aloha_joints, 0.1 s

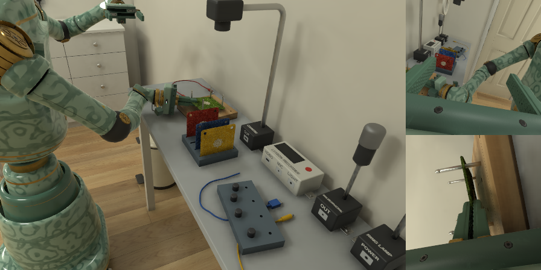R joints 52 3 -75 76 -10 -103 31, 619 -33 53, 94 -30 -14, -15 -2 -99, 3. L joints 34 61 -7 115 -59 75 -74, 428 207 328, 7 -100 -7, -100 -7 7, 110. Torso joints 271. Base. Camera 258 -960 558, 33 76 -55, 92 -38 4
[0.586, 1.063, -0.117, 2.010, -1.036, 1.313, -1.292, 1.00, 0.903, 0.054, -1.316, 1.332, -0.168, -1.791, 0.535, 0.03, 0.271, 0.000, 0.000, 0.000]

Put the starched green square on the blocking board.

[0.586, 1.063, -0.117, 2.010, -1.036, 1.313, -1.292, 1.00, 0.902, 0.053, -1.313, 1.328, -0.163, -1.787, 0.530, 0.00, 0.271, 0.000, 0.000, 0.000]
